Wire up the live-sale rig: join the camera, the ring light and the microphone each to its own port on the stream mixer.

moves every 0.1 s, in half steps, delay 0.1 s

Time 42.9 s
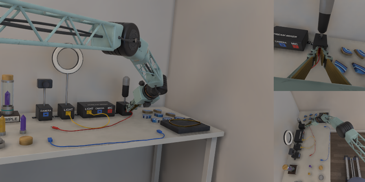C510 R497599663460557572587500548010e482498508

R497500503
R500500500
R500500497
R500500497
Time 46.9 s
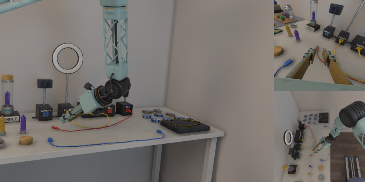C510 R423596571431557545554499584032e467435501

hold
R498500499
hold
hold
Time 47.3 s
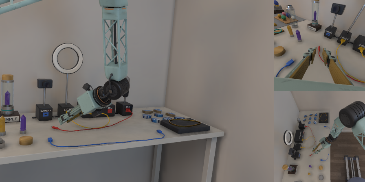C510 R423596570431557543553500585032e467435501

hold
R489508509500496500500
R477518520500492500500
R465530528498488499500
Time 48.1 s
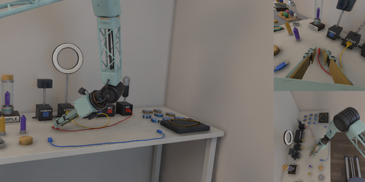C510 R413604577427558536544500590032e460445508

R486516509
R493508505
hold
R497504500
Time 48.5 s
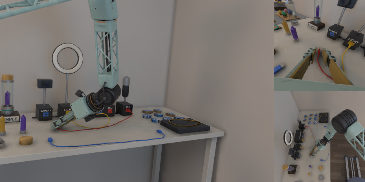C510 R411606578427558537545500589032e459446509

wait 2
R497504500500500500490
R497504500500500500490
R497504500500500500490
R499504502500500500490
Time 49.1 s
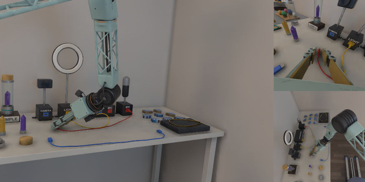C510 R411606578427558537545500589022e459446509

R499502502500500500479
hold
hold
hold
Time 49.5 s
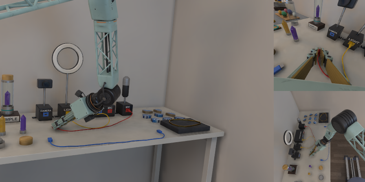C510 R411606578427557537545500589010e459447509

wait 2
R508484507500502500500
R516464512500506500500
R528452519498518499500
R533454526498530499500
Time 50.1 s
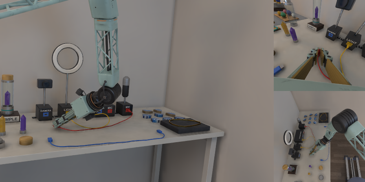C510 R413601580428557539548500588010e459441507

R536464529500536500500
R539474528501538498500
R540484530501540498500
R540490530501540498500
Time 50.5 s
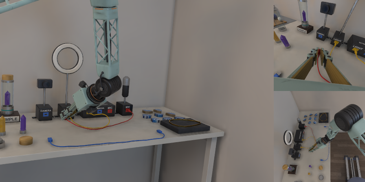C510 R421594586440558556569500573010e458433504

R543496532500540500500
R551500539500538500500
R566500552501528498500
R581502562500516497500
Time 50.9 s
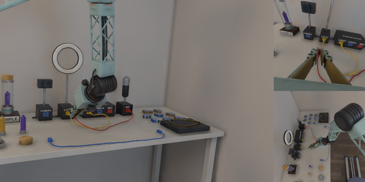C510 R431594593457558569585501553010e457432503

R590502567
R594502568
R594502568
R593502570
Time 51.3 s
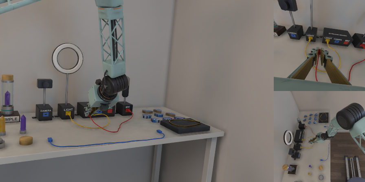C510 R449594607459559570587501550010e466438503

R591502569504504498500
R590502570
R586504575
R575508578
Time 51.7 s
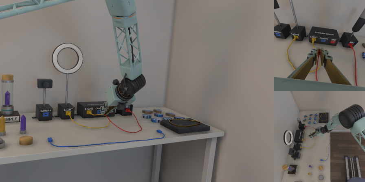C510 R468595621459558570587501550010e475449503

R549514577
R522516572
R497516558
R488512538
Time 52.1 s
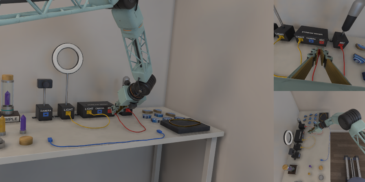C510 R477598637459559570587501550010e476462507

R490506518
R493504508
hold
hold
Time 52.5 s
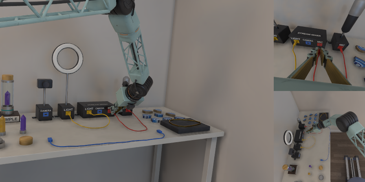C510 R475599641461558572588500548010e474463508

hold
R493500508
R490500515
R489500519
R490500518
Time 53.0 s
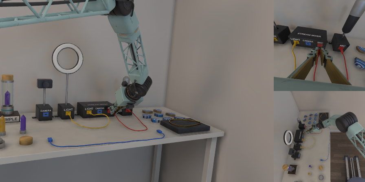C510 R474599643460558571587500549010e473464509

R493498515
R494500513
R495498512
R495500512
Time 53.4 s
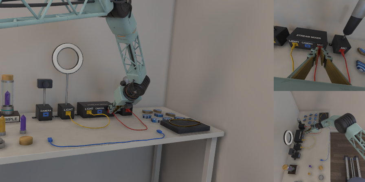C510 R472599646460558571587500548010e472466510

R492500512
R493500515
R491500516
R491500516
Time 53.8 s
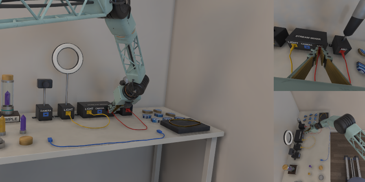C510 R471599647461559571587500549010e471467510

R490502521
R489502522
hold
R491500516
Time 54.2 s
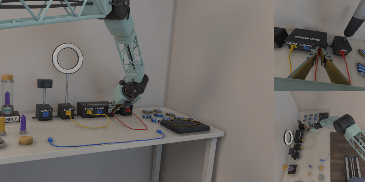C510 R471599648461559571587500549010e470467511

hold
hold
R494500510
R496500505
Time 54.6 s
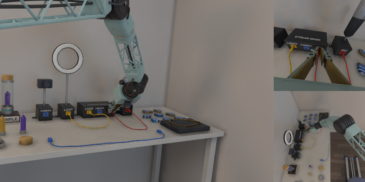C510 R471599648461559570588500548010e470467511

R498500499
R500500497
R500500497
hold
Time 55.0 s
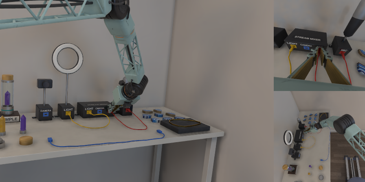C510 R471599648461558572588500548010e470467510

hold
R500500500
R500500500500500500500
hold
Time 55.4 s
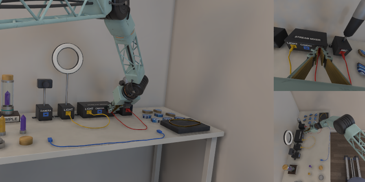C510 R471599648461558571588500548010e470467510

R501500498
R501500498500500500527
hold
R500500497
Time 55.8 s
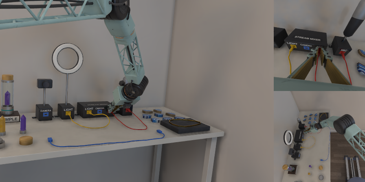C510 R471599648461557572588500548011e470467510

hold
hold
hold
R501494496
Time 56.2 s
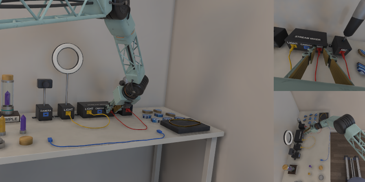C510 R471599648461558572588500548038e470467510

R507482485
R521466470
R535454454
R550456440499500502500
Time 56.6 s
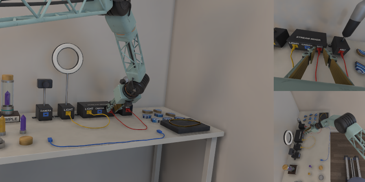C510 R474594644461557572588499548038e473459507

R564466429499500502500
R573482425500500503500
R580494426500500503500
R583504429500502503500
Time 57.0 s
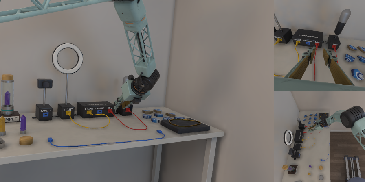C510 R487588629462557573589499546038e483450499

R584504430
R584506427499502502500
R586506429500502500500
R584506430502502501500
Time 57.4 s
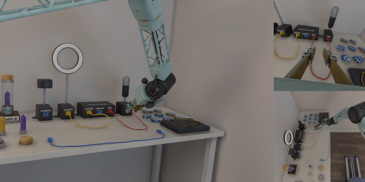C510 R505589614464556575590500544038e496448490

R584506430500502503500
R583508429499502502500
R580510429
R580512432500502500500
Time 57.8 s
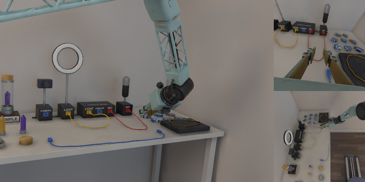C510 R522590600465555576591500542038e508449481

R579518433
R572520438
R563522449
R548518460
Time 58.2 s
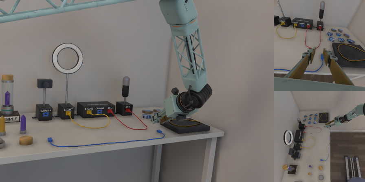C510 R538594586465555576591500542038e519453472

R532514472
R520508483
R511506494
R504502498
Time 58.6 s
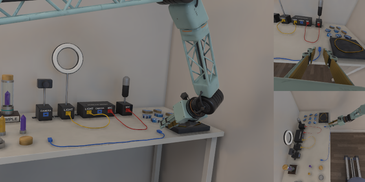C510 R544596581465555576591500542038e522455470

R501500498
hold
hold
hold
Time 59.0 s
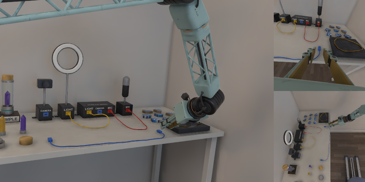C510 R545597581465555576591500542038e523455469

R494508513500498500500
R489516528500496500500
R485528542500496500500
R482530545500496500500
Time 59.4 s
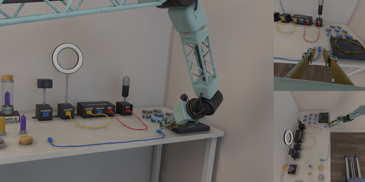C510 R543599585463555575590501544038e521459473

R482530542
R484526534
R489520522
R493516515
